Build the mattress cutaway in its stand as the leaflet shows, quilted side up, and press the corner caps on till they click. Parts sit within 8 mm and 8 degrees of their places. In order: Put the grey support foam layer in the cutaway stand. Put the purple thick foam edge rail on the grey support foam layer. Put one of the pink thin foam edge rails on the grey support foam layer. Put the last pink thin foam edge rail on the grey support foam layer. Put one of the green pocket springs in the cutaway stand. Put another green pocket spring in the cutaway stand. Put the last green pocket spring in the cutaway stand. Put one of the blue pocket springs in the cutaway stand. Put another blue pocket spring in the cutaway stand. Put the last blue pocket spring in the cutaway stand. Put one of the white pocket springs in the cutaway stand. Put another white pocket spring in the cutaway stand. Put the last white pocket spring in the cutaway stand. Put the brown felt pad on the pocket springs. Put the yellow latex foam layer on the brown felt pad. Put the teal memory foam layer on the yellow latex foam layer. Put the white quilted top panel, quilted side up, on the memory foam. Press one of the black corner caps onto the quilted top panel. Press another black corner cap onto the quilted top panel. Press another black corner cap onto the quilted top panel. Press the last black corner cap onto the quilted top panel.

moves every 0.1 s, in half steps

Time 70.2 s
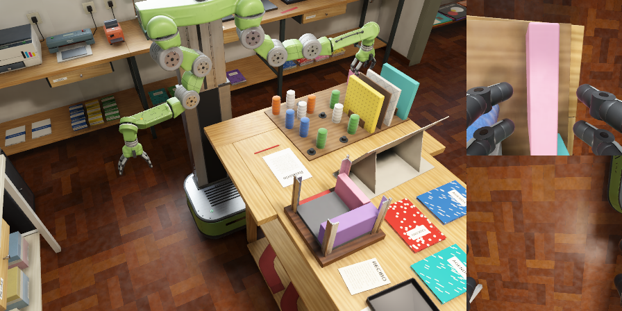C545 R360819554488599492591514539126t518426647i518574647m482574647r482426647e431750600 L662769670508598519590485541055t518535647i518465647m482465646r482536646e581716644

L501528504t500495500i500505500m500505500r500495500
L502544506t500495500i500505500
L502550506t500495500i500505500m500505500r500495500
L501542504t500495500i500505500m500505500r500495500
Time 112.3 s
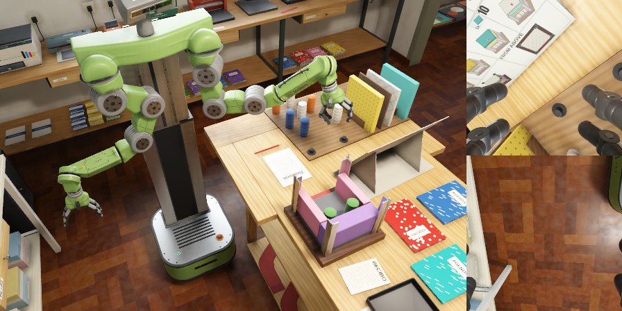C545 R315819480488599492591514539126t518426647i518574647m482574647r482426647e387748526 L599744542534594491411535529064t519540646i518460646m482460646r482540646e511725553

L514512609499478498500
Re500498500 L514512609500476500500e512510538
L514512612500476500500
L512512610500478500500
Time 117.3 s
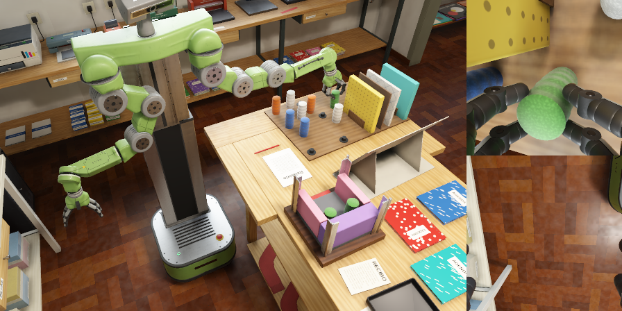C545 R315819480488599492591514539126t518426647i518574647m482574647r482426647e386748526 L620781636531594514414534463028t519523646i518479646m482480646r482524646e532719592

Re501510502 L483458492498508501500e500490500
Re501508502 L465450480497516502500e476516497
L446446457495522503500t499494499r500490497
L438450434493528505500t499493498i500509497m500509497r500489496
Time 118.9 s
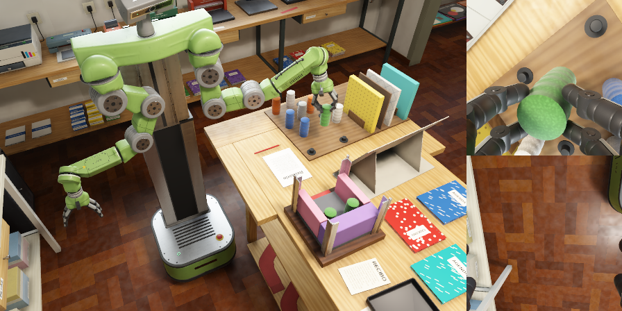C545 R315819480488599492591514539126t518426647i518574647m482574647r482426647e387748526 L592753567526596487407529524027t519522646i518479646m482480646r482523646e507727564

L476480388497526499500
L475480386494526499500
L475480386496526498500
L476482388496526498500
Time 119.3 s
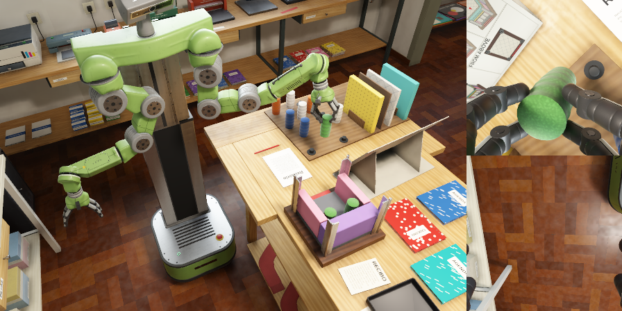C545 R315819480488599492591514539126t518426647i518574647m482574647r482426647e387748526 L588749544525595481414531540027t519522646i518479646m482480646r482523646e504726557

L478482387496526498500
L476484388496526498500
L476482388495526496500
L478482389495526496500t499495498i500507498m500506498r500491497
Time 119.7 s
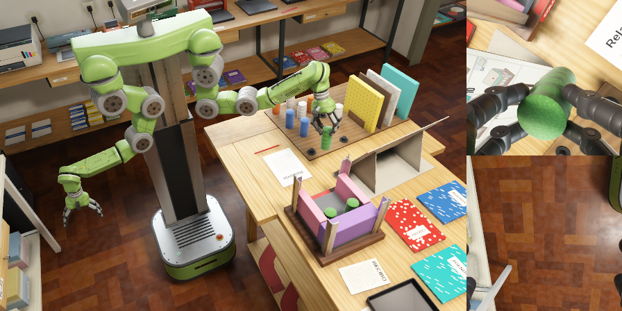C545 R315819480488599492591514539126t518426647i518574647m482574647r482426647e387748526 L584746524523594476421533553027t519522646i518479646m482480646r482523646e503724550

L479484388495526493500i500508498m500507498r500489497
L481484387495524493500i500507498m500506498r500491497
L482488389495524493500i500508498m500508498r500489497
L485488389495526493500t500493498i500509497m500509497r500488496
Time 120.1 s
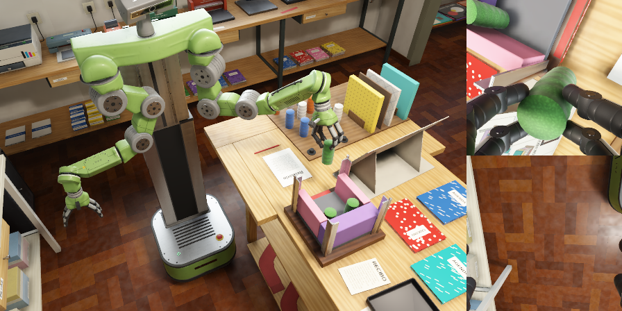C545 R315819480488599492591514539126t518426647i518574647m482574647r482426647e387748526 L580743497522593469435537566028t519523646i518479646m482480646r482523646e504723541

L489492389495526493500t500492498i500511497m500511497r500487496
L494492388495524493500
L498494387494524492500
L501496388493524490500m500510497
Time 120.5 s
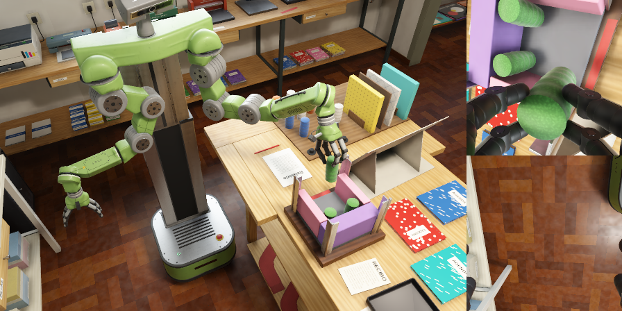C545 R315819480488599492591514539126t518426647i518574647m482574647r482426647e387748526 L579742473519591463449541576027t519522646i518479646m482480646r482523646e508721531

L503498394493522490500
L503500406494520492500
L501500431497514492500
L501498458497510495500
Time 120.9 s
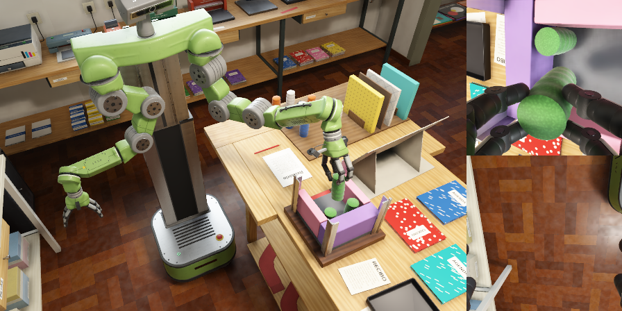C545 R315819480488599492591514539126t518426647i518574647m482574647r482426647e387748526 L580742453518589459463545581027t519522646i518479646m482480646r482523646e512719522

L500496483
Lt499495498i500506498m500506498r500491497
hold
hold
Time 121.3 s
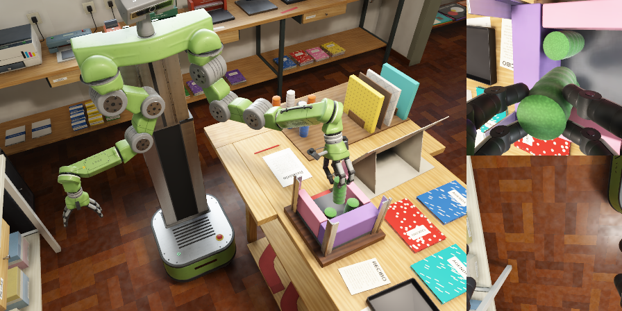C545 R315819480488599492591514539126t518426647i518574647m482574647r482426647e387748526 L580742451518588457465547581028t519523646i518479646m482480646r482523646e513718521

L498500501i500507498
hold
L498504501
L497514502502500499500
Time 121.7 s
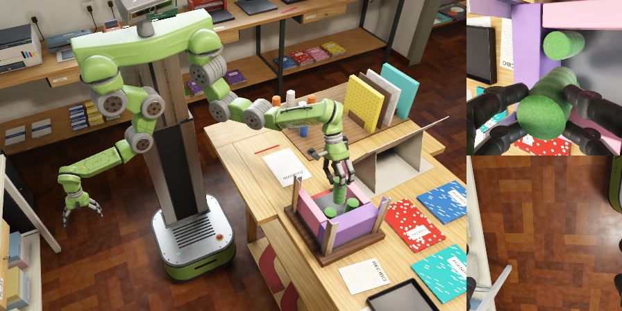C545 R315819480488599492591514539126t518426647i518574647m482574647r482426647e387748526 L580743451518588457465547581028t518523646i518479646m482479646r482523646e513719521

L497534502
L498558501504500499500
L498576501506498498500
L499586503506498498500
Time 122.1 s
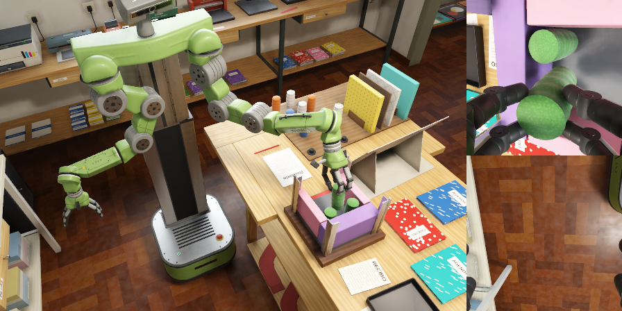C545 R315819480488599492591514539126t518426647i518574647m482574647r482426647e387748526 L580754451519590460465544582028t518523646i518479646m482479646r482523646e511724521

L502578499504498499500
L503560493504500499500
L504538485t500493499i500509498m500509498r500489497
L506526481t500492498i500511497m500510497r500488496
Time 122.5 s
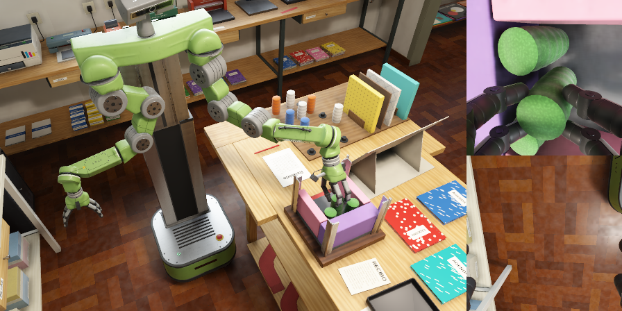C545 R315819480488599492591514539126t518426647i518574647m482574647r482426647e387748526 L581767449519591463465542584028t519522646i518479646m482479646r482523646e511729520

L508516480t500494498i500509498m500509497r500489497
L506510484t500493497i500511497m500510496r500488496
L502504489m500511497r500487496
Lt500495498i500507498m500507498r500491497
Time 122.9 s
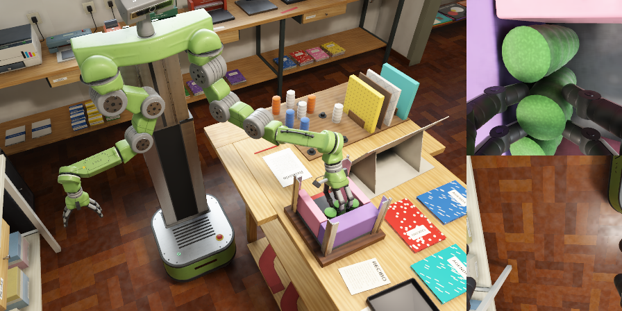C545 R315819480488599492591514539126t518426647i518574647m482574647r482426647e387748526 L583770446519591463465542584027t519522646i518479646m482480646r482523646e512728518

hold
Lt499495499
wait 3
L498498504
hold
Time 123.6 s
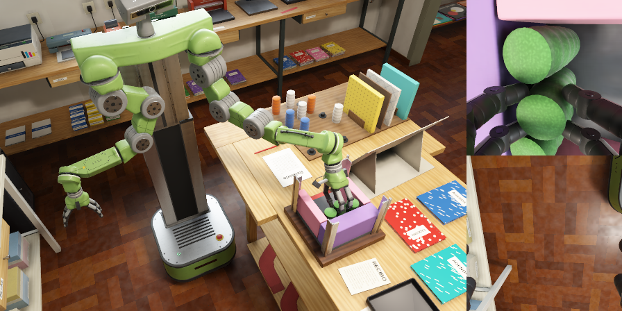C545 R315819480488599492591514539126t518426647i518574647m482574647r482426647e387748526 L582770446519591463465542584028t519522646i518479646m482479646r482523646e512728518

L498498504
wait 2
Lt500496499i500505499m500505499r500494499
Lt500499500i500502500m500502500r500498500
Lt500501500i500499500m500499500r500501500
Lt500501500i500499500m500499500r500501500
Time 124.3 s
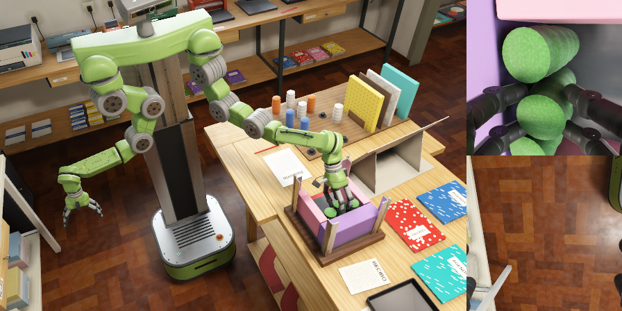C545 R315819480488599492591514539126t518426647i518574647m482574647r482426647e387748526 L582770446519591462465542584030t519524646i518477646m482478647r482524646e512728518

Lt500502500i500498500m500498500r500502500
Lt500503500i500498500m500498500r500503500
Lt500506500i500493500m500492500r500506500
Li500493500m500492500
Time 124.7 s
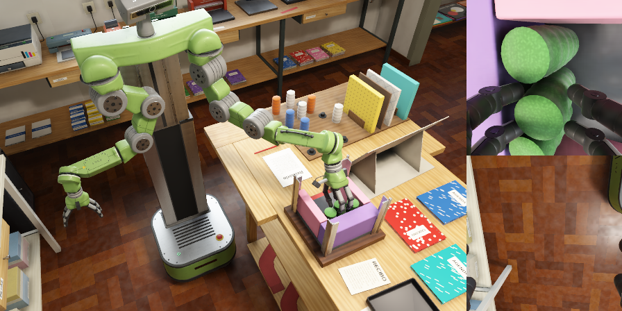C545 R315819480488599492591514539126t518426647i518574647m482574647r482426647e387748526 L583770446519591463465542584039t519528646i518473646m482473647r482528646e512728518

Lt500504500m500494500
Lr500502500
hold
hold
L498486504t500503500i500497500m500497500r500503500
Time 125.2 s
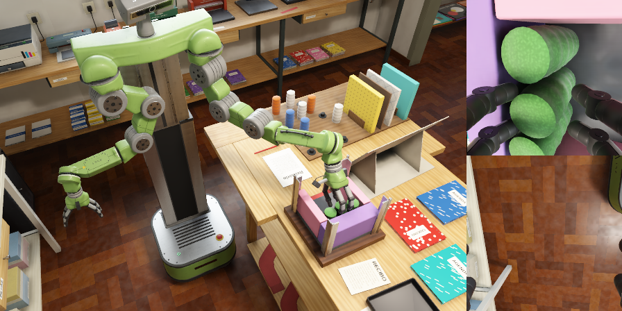C545 R315819480488599492591514539126t518426647i518574647m482574647r482426647e387748526 L583770446519591463465542584046t519531646i518469646m482469647r482531646e512728518

L495474506t500508500i500492500m500492500r500508500
L493464512r500508500
L492466520503500501500
L490474538505500504500
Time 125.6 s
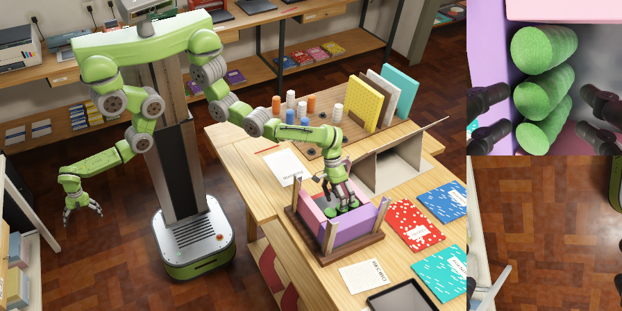C545 R315819480488599492591514539126t518426647i518574647m482574647r482426647e387748526 L582764448520591463465542584060t519538646i518462646m482462647r482538646e512727519

L486486561508502504500
L483494585508502504500
L481498603511502505500
L481502610511502505500
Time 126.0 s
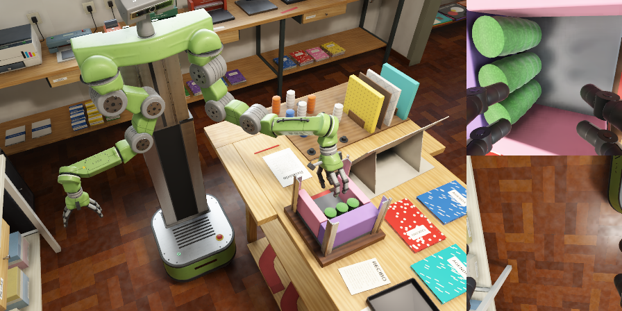C545 R315819480488599492591514539126t518426647i518574647m482574647r482426647e387748526 L578763464517593468464536586061t519539646i518461646m482461647r482539646e508729526

L482502612511502505500
L482504612509502506500
L485504612510502508500e481510547
L489506612512500507500e485510542
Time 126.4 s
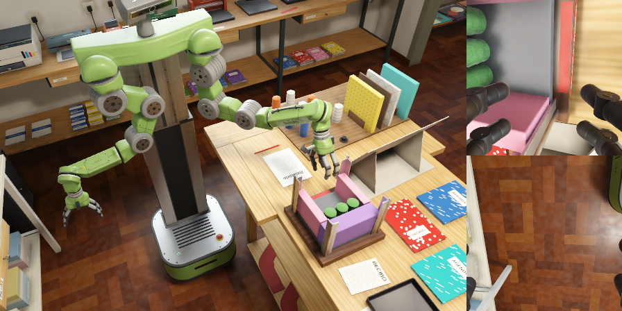C545 R315819480488599492591514539126t518426647i518574647m482574647r482426647e387748526 L575763486513595473465530588061t519539646i518461646m482461647r482539646e503731537

L492504612512500507500
L493504614511500505500
L496506614509500506500
L497506613511500505500
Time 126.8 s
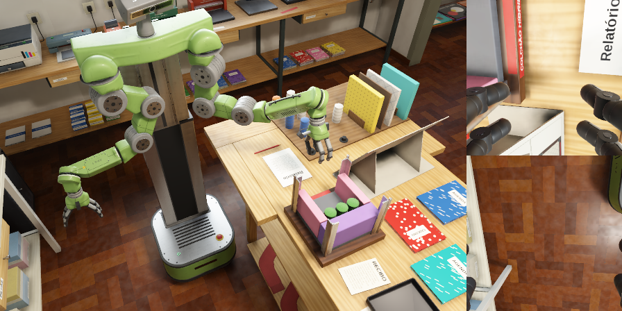C545 R315819480488599492591514539126t518426647i518574647m482574647r482426647e387748526 L574764509510597479464523590061t519539646i518461646m482461647r482539646e499732545

L497504613511500505500
L497504613511500505500
L499504612509498506500
L499504612509498506500
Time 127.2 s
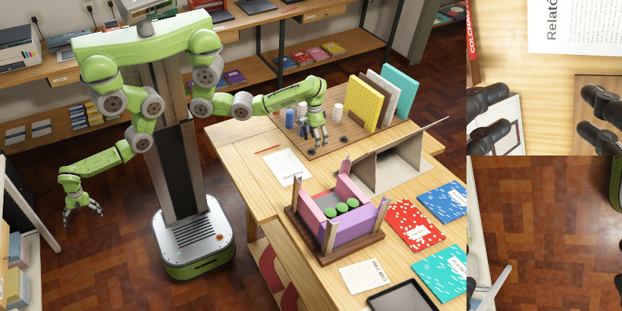C545 R315819480488599492591514539126t518426647i518574647m482574647r482426647e387748526 L573766532507599485463517591061t519539646i518461646m482461647r482539646e498731552

L500504614511498505500
L497504613511500505500e503500529
L496502612511500505500e506502530
L496502612509498503500e509500530
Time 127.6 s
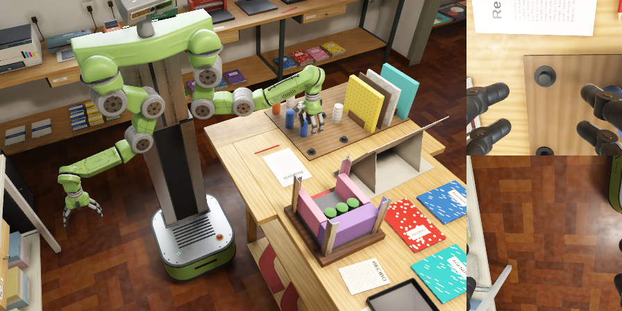C545 R315819480488599492591514539126t518426647i518574647m482574647r482426647e387749526 L573766555504599491462510592061t519539646i518461646m482461647r482539646e498731558

L497502609509498503500e509498530
Re500498500 L496502604511498505500e514502527
L497502592511498505500
L496502566509498503500
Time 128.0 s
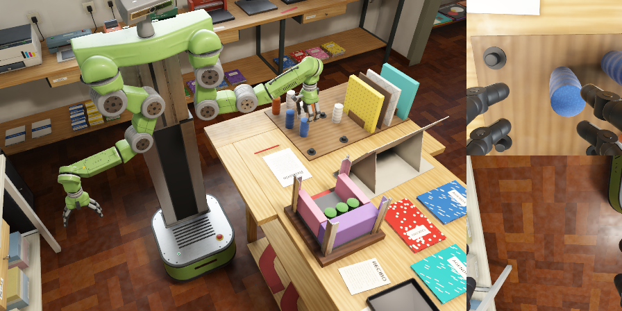C545 R315819480488599492591514539126t518426647i518574647m482574647r482426647e387748526 L573767577501600497461503592061t519539646i518461646m482461647r482539646e501730564

L497502541
hold
L498498504503500501500
hold
